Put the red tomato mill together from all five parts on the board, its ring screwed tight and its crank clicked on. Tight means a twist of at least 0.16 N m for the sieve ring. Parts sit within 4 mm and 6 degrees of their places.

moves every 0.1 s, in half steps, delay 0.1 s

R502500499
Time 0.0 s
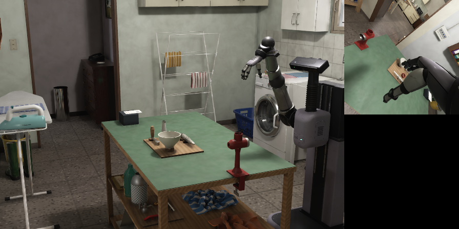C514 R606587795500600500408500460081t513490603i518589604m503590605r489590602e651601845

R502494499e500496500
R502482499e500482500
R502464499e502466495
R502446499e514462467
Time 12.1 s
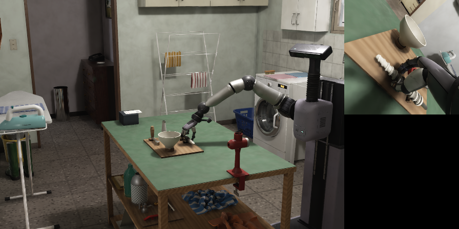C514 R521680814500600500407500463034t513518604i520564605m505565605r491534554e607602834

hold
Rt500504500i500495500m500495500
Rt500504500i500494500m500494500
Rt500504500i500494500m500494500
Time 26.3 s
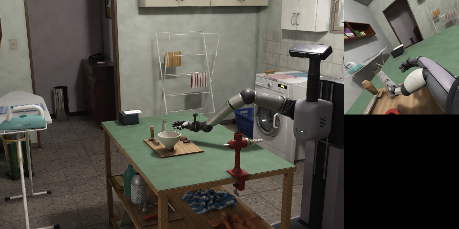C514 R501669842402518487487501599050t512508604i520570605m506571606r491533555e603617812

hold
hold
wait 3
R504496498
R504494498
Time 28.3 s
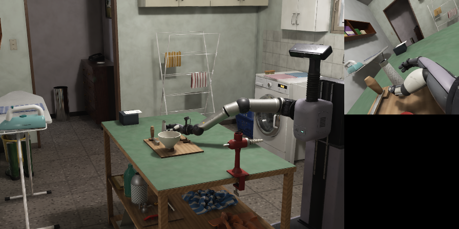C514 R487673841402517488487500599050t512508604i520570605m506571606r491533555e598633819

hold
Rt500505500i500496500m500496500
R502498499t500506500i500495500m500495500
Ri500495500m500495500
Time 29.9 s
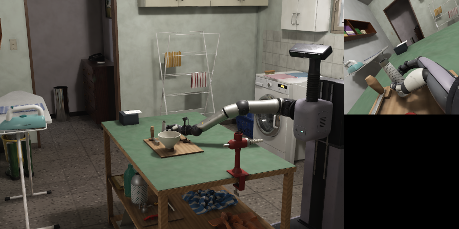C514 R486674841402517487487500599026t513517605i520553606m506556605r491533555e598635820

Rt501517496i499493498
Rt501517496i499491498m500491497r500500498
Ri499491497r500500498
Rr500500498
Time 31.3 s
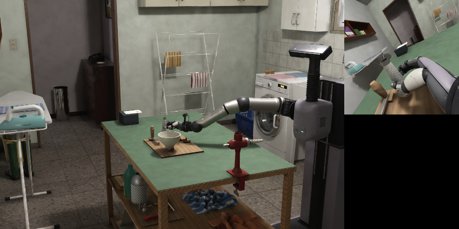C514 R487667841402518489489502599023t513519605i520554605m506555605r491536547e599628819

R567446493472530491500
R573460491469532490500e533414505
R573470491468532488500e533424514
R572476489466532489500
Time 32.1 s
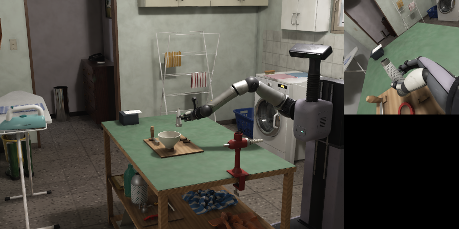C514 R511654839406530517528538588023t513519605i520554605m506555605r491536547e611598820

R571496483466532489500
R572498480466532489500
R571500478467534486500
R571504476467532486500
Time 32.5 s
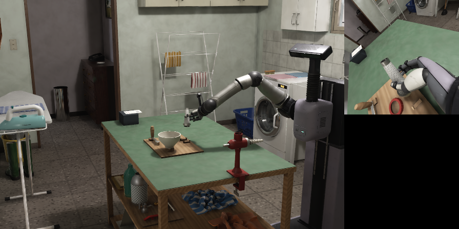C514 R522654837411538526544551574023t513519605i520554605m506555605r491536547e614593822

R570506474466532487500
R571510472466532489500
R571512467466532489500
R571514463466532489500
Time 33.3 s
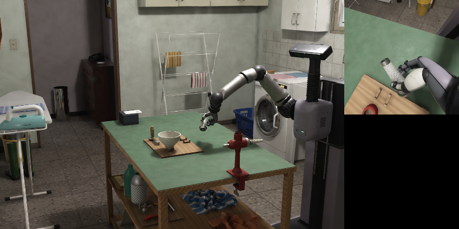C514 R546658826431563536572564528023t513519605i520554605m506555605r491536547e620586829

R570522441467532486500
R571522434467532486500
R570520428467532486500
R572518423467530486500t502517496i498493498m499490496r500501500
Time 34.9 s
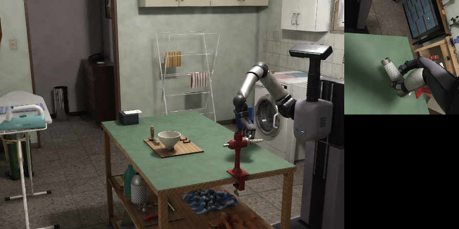C514 R598664764479598505567518428023t513519605i519554605m505555605r491536547e624583832

R575464404467532486500e515490493
R574462407469532486500e517488490
R574462411469532486500t499517495
R569460415472532487500
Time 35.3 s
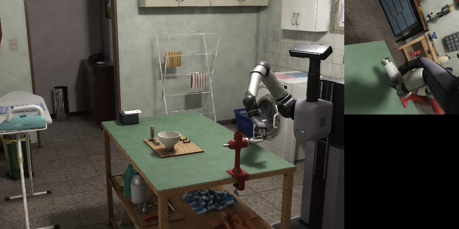C514 R611658747487599490552498415023t513519605i519554605m505555605r491536547e627581831

R558466429475526489500
R545474449481520493500
R531482466487514495500
R522486477491510495500
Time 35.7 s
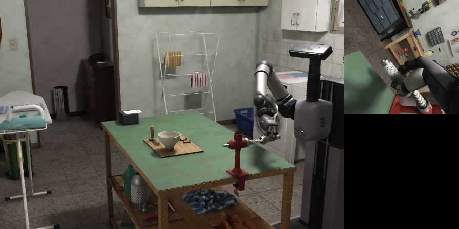C514 R620653736490597479540484410023t512519604i519554605m505555605r491536547e628580829

R515490484
hold
R505498496497500499500
hold
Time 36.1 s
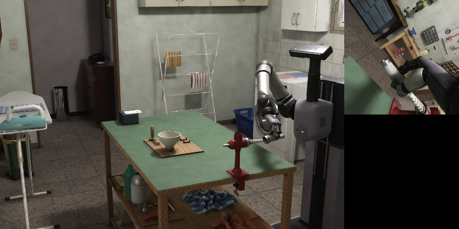C514 R623651733492597476535480409023t512519604i519554605m505555605r491536547e629580829

hold
hold
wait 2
R499500498
hold
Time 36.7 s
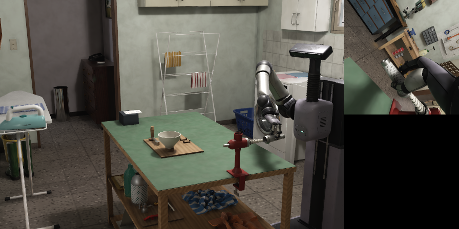C514 R623651733492596475535479409023t512519604i519554605m505555605r491536547e628580829

hold
R502500499
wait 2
R490500492500502504500
R475500485499502507500
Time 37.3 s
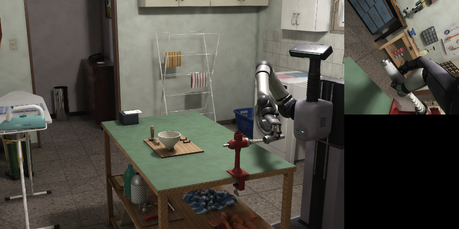C514 R623651732492596475535479409023t512519604i519554605m505555605r491536547e628580829

R459500477
R449500475498500505500
R442500474
R437500474
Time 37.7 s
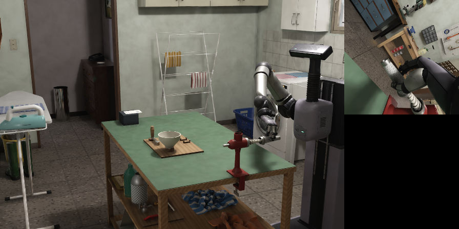C514 R616652729488596474535480409023t512519604i519554605m505555605r491536547e626582826

R437500474
R438500476
R448498478
R461498483
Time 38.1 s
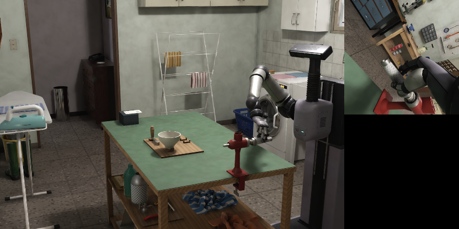C514 R604652724488596474536480409023t512519604i519554605m505555605r491536547e622586822

R472498487
R478498490
R481498491
R483500492
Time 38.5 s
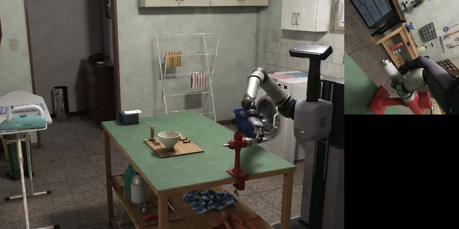C514 R599652722488596474536479409023t512519604i519554605m505555605r491536547e620588819

R489498494
hold
hold
R500500500
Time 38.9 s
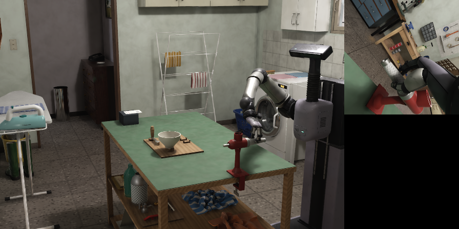C514 R597651721488596474536480409023t512519604i519554605m505555605r491536547e619590817

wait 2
Rt500508498i500497499m500495498
Rt501500500i500499500m500499500
Rt500499500i500502500m500501500
Rt500498500i500503500m500503500
Rt499497500i500504500m500504500
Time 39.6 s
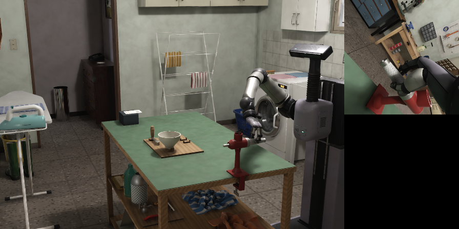C514 R597652721488596474536479409026t513517605i519554605m505556605r491536547e619590818

Rt500494500i500508500m500508500r500499502
Rt500497500i500507500m500506500r500499504
Rt501500500r500499504
Rr500499505
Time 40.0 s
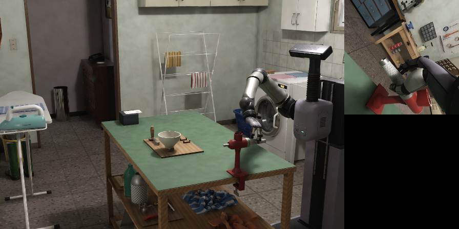C514 R597652721488596474535479409037t512513605i519562605m505563605r491536549e619590818

Rr500499504
R503490503t500498500i500503500m500503500r500499504
R505472506
R504454514499502498500t500492500i500508500m500508500
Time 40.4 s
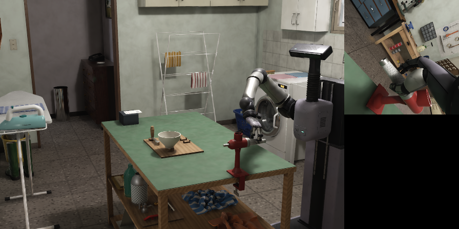C514 R597651722488596474536479409038t513514605i520564605m505565605r491534554e619590818

R501442522499504498500t500485500i500515500m500514500e525472521
R488446532494512496500t500486500i500514500m500514500e522474534
R467458544489524494500e513480551
R447478553484536490500
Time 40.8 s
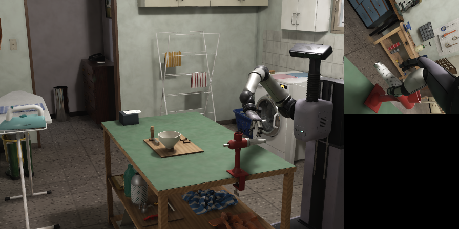C514 R597643725488596473533478408065t513501605i520578606m505578606r491534555e623585821

R436494558483540488500
R432506558482542489500
R433510555482542489500
R432514553482542489500
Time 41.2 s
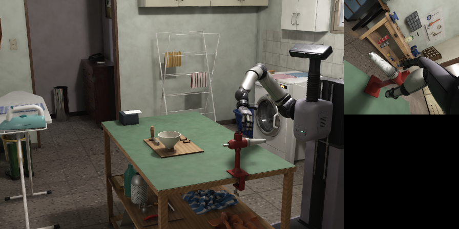C514 R586641734487593466510467406072t512497605i520581605m505582605r491534555e621585833

R432516553481542487500
R432520553481542487500
R432520553481542487500
R433520555481540487500
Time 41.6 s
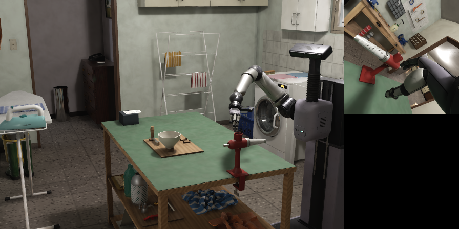C514 R574643744485590459484456411072t512497605i520581605m505582605r491534555e617590843

R433520555481540487500
R433520555481540487500
R433520555481542487500
R435518554481540487500
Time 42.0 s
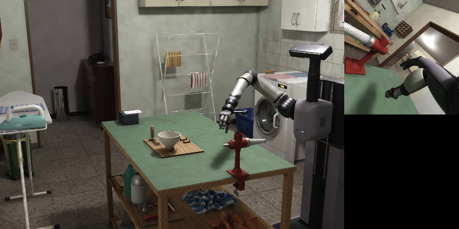C514 R562647753481586452460449424072t512497605i520581605m505582605r491534555e614598853

R435518554480540485500
R434518557480540485500
R434516557480540485500
R435516559480540485500
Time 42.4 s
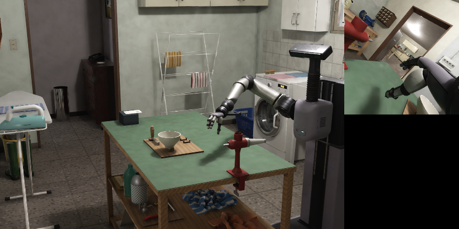C514 R550650763476582447438445443072t512497605i520581605m505582605r491534555e611607861

R436516558480540485500
R437516560480540485500e495546527
R438514562480540485500e497538523
R437512564479540483500e497532517
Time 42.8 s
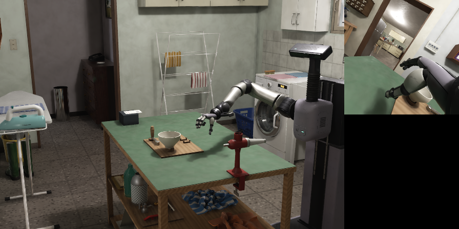C514 R538653773471577444422446467072t513497605i520581605m505582605r491534555e610614866

R439510563481540482500e499522512
R439510563481540482500
R442510564481540482500
R444508565481540482500
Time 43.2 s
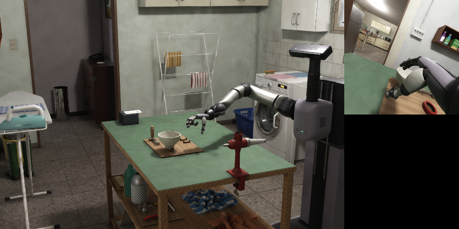C514 R527655785465574442412453493072t513497605i520581605m505582605r491534555e610619868

R447506566483540482500
R448506568485540481500
R450506567485540481500
R454508567486542480500
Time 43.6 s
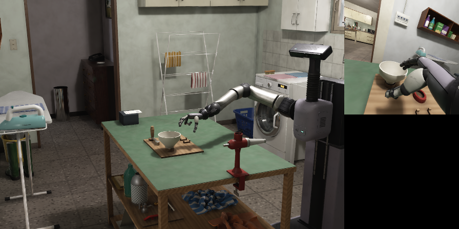C514 R517657797459572443409464519072t513497605i520581605m505582605r491534555e609619868

R458510566486542480500
R461512564489542481500e493498485
R463516563491540480500e490502483
R466522560490540478500
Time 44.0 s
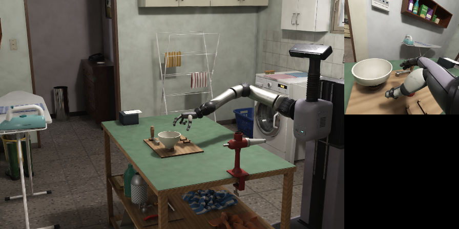C514 R509659809455572448413478544072t513497605i520581605m505582605r491534555e608618866

R469528556492542477500
R472534550493542479500
R474538545494540478500
R479536536496534482500
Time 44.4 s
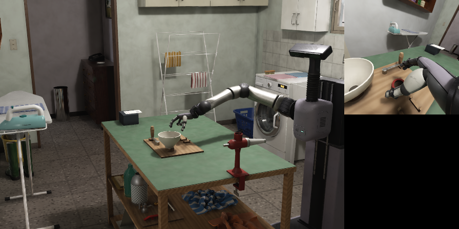C514 R503664819452576455425492565072t513497605i520581605m505582605r491534555e606619861

R485530525496526486500
R491518513498516492500
hold
hold
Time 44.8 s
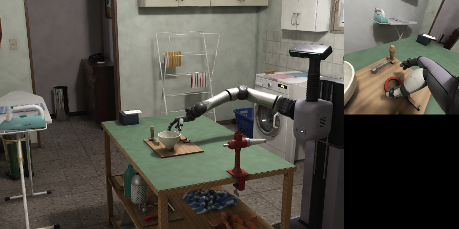C514 R499670825452579461437500577072t513497605i520581605m505582605r491534555e603621855

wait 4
R503496501
hold
hold
hold
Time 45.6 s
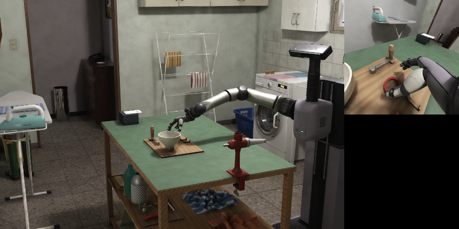C514 R499670825453579462437500578072t513497605i520581605m505582605r491534555e602621855

R501516497498500501500
R498534496
R496550495
R495552494501502502500
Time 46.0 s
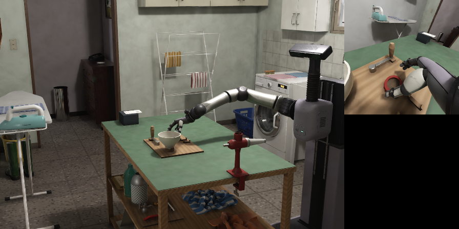C514 R499674825452579461437501578072t513497605i520581605m505582605r491534555e602622854

R495548494
R497542493
R498528496
hold
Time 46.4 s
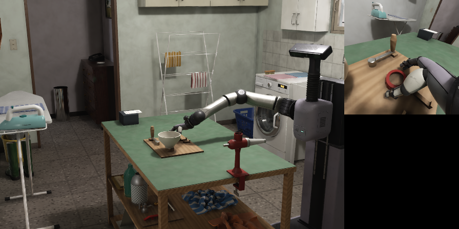C514 R498682824452579462438500579072t513497605i520581605m505582605r491534555e600626851

hold
Rt500504500i500496500m500496500
Rt500505500m500495500
Ri500496500
Rt500504500i500496500m500495500
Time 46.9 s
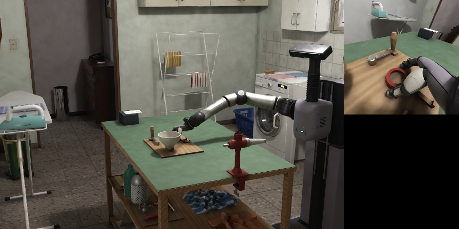C514 R497683824451579462438500579066t513500605i520578605m505579605r491534555e600627850

Rt500504500i500496500m500495500
Rt500505500i500496500m500495500
Rt500504500i500496500m500495500
Rt500499500i500496500m500495500
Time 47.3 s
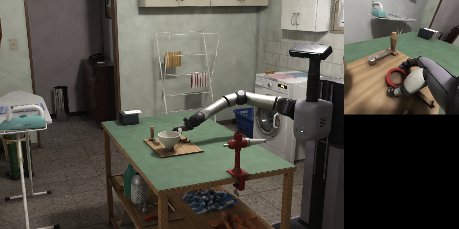C514 R498683824451579462438500579056t513505605i519574605m505573605r491534555e600627850

Rt500499500i500496500m500499500
Ri500496500
Ri500495500m500501500
Rt500504500i500499500m500497499
Rt500511500i500497500m500495499r500500498
Rt501516499i500495499m500492498
Ri500494499m500493499r500500497
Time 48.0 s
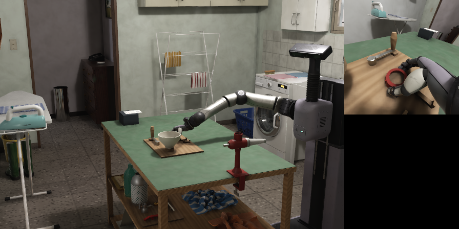C514 R498683824451579462438500579052t512505605i520569606m505570605r491534554e600627850

Rt501516499i499492499m500492499
Rt501515499r500500498
Rr500500498
Rr500500498
hold
Rr500501498
R502488499
R502470499
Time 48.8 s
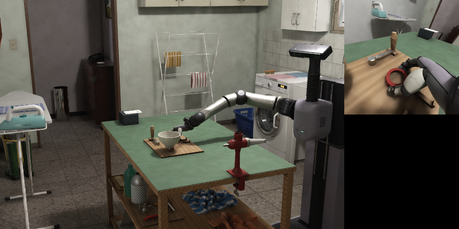C514 R497683824451579462438500579051t513506605i520569605m505569605r491535549e600627850

R506448495496502500500r500501498
R517430485487508501500
R530430475479516503500
R543440465473522504500
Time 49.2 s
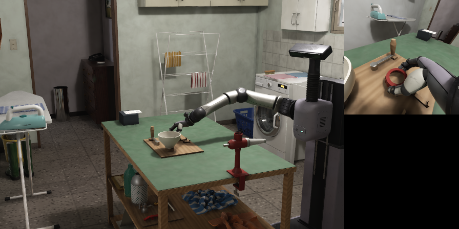C514 R499675822450577460440503580051t513506605i520569605m505569605r491536547e601624852

R553458458467526504500
R558470454465528505500
R562480454465530505500
R565486450464530503500
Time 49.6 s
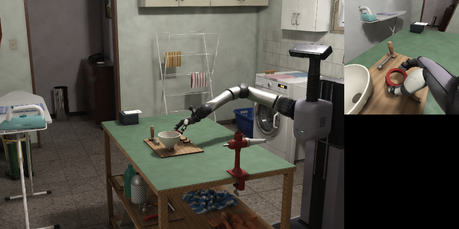C514 R507668815441567455453518587051t513506605i520569605m505570605r491536547e604618856

R568490451464528503500e508498516
R570494450462528504500
R571496449462528504500
R573498449463530502500
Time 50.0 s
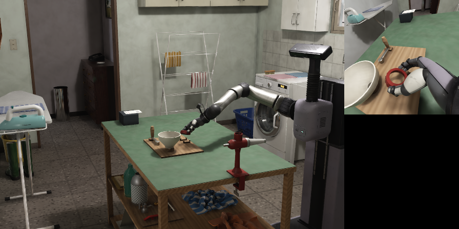C514 R518666807431555452468536588051t513506605i520569605m505570605r491536547e605617859

R576498445463530502500
R579500446463528502500
R580502445461528502500
R580504445461528502500
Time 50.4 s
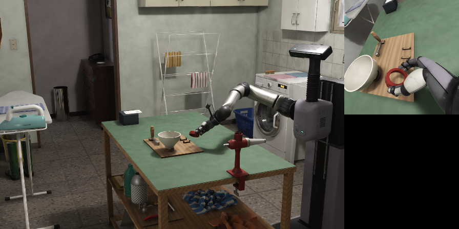C514 R531666797422543454482555582051t513506605i520569605m505570605r491536547e606616859

R582504444463528502500
R584504444463528502500
R586504443463528502500
R588504442461528501500
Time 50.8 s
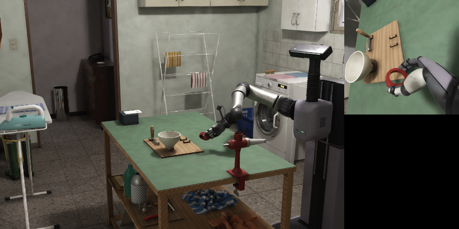C514 R545666788414532459494572569051t513506605i520569605m505570605r491536547e605616855

R588504442461528501500
R590504441462528500500
R591504440462528500500e486504447
R593504439462528500500
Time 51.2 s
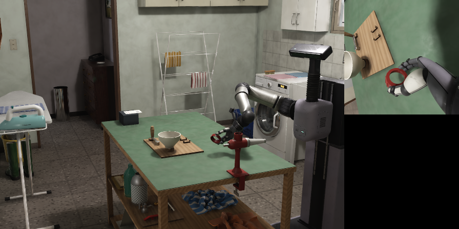C514 R560667778408523468504586551051t513506605i520569605m505570605r491536547e603615848

R595504439462526500500
R594502437462526498500
R594500437460526499500
R596500436462528498500
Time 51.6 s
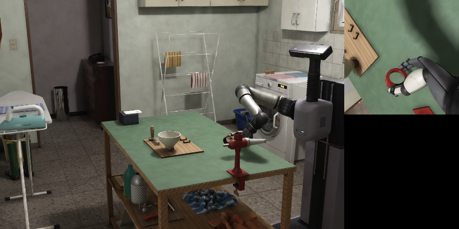C514 R577668766403517480512596526051t513506605i520569605m505570605r491536547e601616833

R596498436462528498500
R598496435462526498500
R598494435461526496500
R595492434460526494500
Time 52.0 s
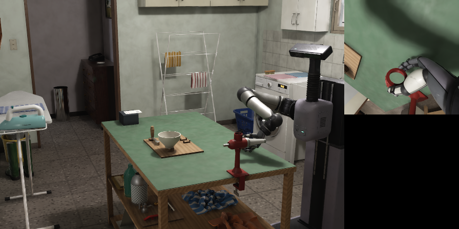C514 R592667757402515491515599504051t513506605i520569605m505570605r491536547e601616822

R593488433462528493500e530500411
R590486432464528493500e538488414
R585478430463528491500e542488419
R579470428465526490500e542490428
